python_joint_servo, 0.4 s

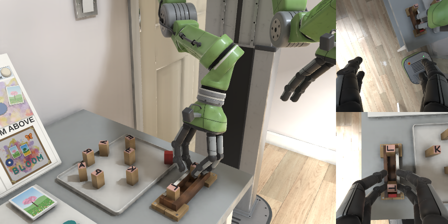R joints -46 -3 43 54 133 95 -65, 478 101 55, 38 -5 -92, -12 -99 0, 17, tips 18 -17 147, 18 16 146, -18 17 146, -18 -17 147. L joints 36 -33 55 105 126 161 144, 364 324 209, 26 -14 -96, -47 -88 0, 126, tips 18 74 147, 18 -74 147, -18 -74 147, -18 74 147. Torso joints 797. Camera 1004 335 485, -78 -44 -45, -50 87 0
right.servo_j([-0.798, -0.056, 0.743, 0.936, 2.328, 1.658, -1.133])
right.gripper.move(0.017)
right.move_thumb(0.018, -0.017, 0.147)
right.move_index(0.018, 0.016, 0.146)
right.move_middle(-0.018, 0.017, 0.146)
right.move_ring(-0.018, -0.017, 0.147)
left.servo_j([0.630, -0.583, 0.954, 1.830, 2.197, 2.806, 2.507])
left.gripper.move(0.126)
left.move_thumb(0.018, 0.074, 0.147)
left.move_index(0.018, -0.074, 0.147)
left.move_middle(-0.018, -0.074, 0.147)
left.move_ring(-0.018, 0.074, 0.147)
torso.move(0.797)

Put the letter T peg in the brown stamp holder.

right.gripper.move(0.032)
right.move_thumb(0.018, -0.025, 0.147)
right.move_index(0.018, 0.025, 0.146)
right.move_middle(-0.018, 0.020, 0.145)
right.move_ring(-0.018, -0.020, 0.145)
